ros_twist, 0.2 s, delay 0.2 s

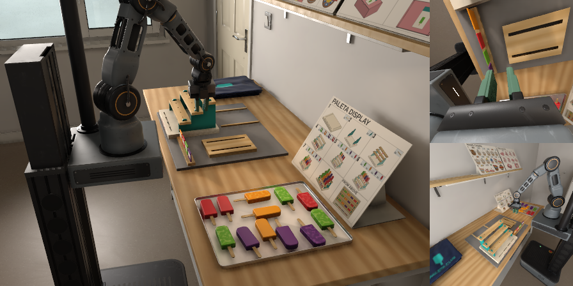R 360 206 211, -2 12 -99, 100 1 -2, 22. Base. Camera 135 -1205 775, 17 88 -45, 98 -20 -1

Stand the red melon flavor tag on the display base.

twist: {linear: {x: 0.003, y: -0.003, z: 0.000}, angular: {x: 0.00, y: 0.00, z: -0.02}}
gripper: {position: 0.022}
cmd_vel: {linear: {x: 0.009, y: 0.000}, angular: {z: 0.06}}
